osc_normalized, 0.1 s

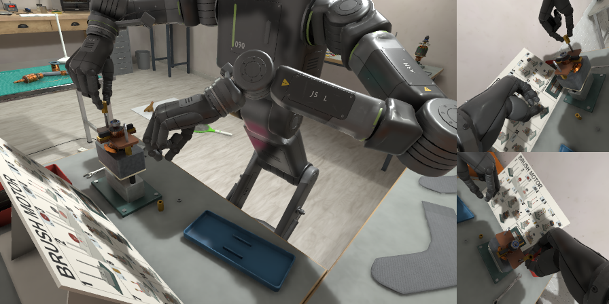R 449 -118 1054, -1 -1 -100, 87 49 -1, 3, tips 15 33 124, 16 57 126, 7 45 65, -10 42 58, -21 41 52. L 438 103 1017, 25 -17 -95, -78 55 -30, 4, tips 15 -37 125, 24 -57 125, 6 -56 125, -10 -40 66, -21 -39 60. Base. Camera 694 490 1303, -64 -56 -52, -69 72 6

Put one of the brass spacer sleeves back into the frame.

[0.001, -0.002, -0.002, 0.000, 0.000, 0.000, 1.00, 0.000, 0.000, 0.000, 0.000, 0.000, 0.000, 0.000, 0.000, 0.000, 0.000, 0.000, 0.000, 0.000, 0.000, 0.000, 0.000, 0.000, 0.000, 0.000, 0.000, 0.000, 0.92, 0.000, 0.000, 0.000, 0.000, 0.000, 0.000, 0.000, 0.000, 0.000, 0.000, 0.000, 0.000, 0.000, 0.000, 0.000, 0.000, 0.000, 0.000]
